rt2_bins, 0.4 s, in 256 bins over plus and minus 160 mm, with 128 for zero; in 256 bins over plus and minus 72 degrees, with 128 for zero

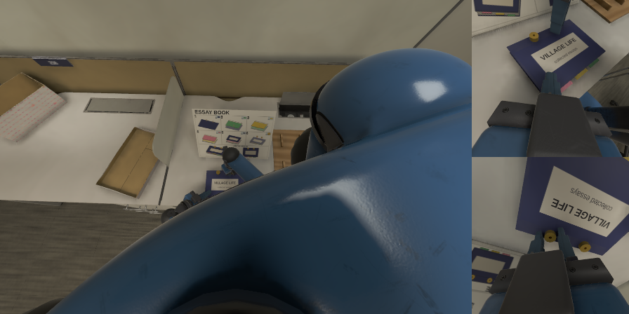R 319 -170 789, 0 0 -100, 4 100 0, 30. L 292 0 791, 14 -81 -56, -99 -17 -1, 0. Base. Head -34 66. Camera 78 -33 1635, 33 -22 -92, -56 -83 0

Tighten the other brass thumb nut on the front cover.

0 127 128 128 128 128 129 254 128 128 128 128 128 128 255 128 128 128 128 128
